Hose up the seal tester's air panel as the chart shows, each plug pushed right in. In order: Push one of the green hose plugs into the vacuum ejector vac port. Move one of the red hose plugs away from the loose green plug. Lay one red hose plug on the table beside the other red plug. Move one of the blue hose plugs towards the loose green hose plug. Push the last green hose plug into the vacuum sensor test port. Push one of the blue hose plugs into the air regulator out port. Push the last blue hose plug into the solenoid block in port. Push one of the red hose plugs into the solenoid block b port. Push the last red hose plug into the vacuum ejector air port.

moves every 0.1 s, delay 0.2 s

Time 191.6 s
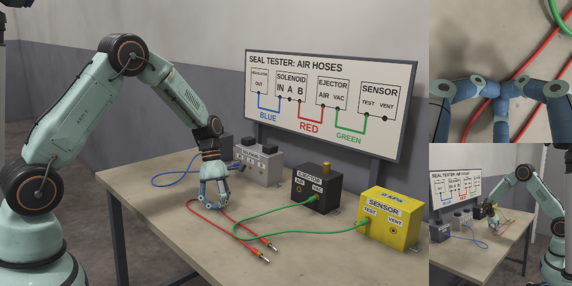C518 R505630489516591462437480425000t500492635i506504634m492506635e446514473

R487502525501490501500t500507494i491494492m510492492
R488501524501489501500t500509494i490493492m512492491
R488501525500489500500
R488501525500489500500t500508494
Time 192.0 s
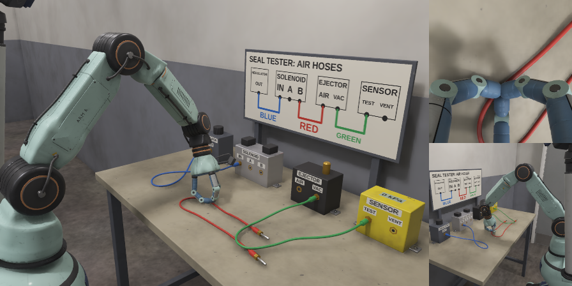C518 R499630500521591465448480417000t500493634i505504634m492506635e442514477

R488501525500488500500
R489501525500487500500
R490501525501487500500
R490501523501488500500
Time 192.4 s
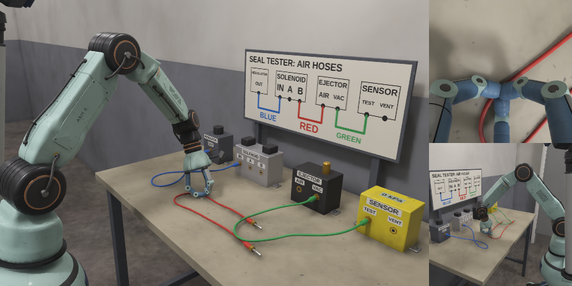C518 R494630511527591469464479409000t500493635i504503633m492506635e439514481

R492501517500491501500
R495501511500494501500
R498501505
hold
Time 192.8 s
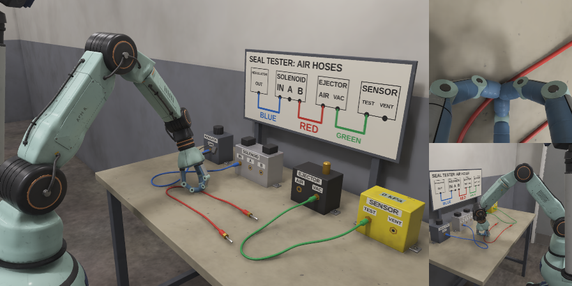C518 R490630519531591473478479405000t500493635i504503633m492506635e436514483

hold
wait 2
Ri492494493m511492491
Rt500503495i497497495m506495493
Rt500493498i508503498m496500496
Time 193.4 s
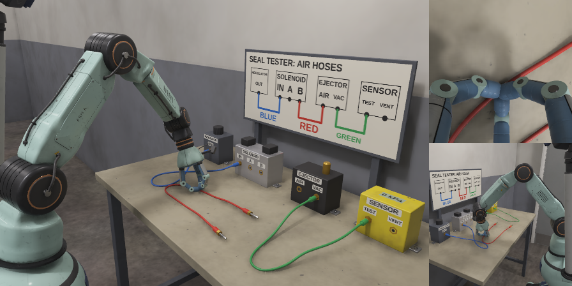C518 R490630521531591474480480404000t500493635i504503633m492506635e436514484

Rt500487498i514507499m489505497
Rt500485500i515508501m488506499
Rt500491500m491505501
Rt500494501m496502501
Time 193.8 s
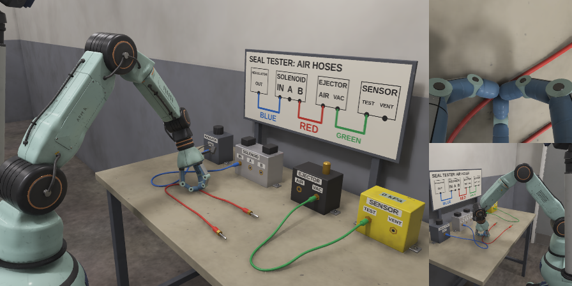C518 R490630521531591474480480404008t500487632i509505631m489506631e436514484

Ri501501500
hold
hold
hold
R500497501499500499500t500498502
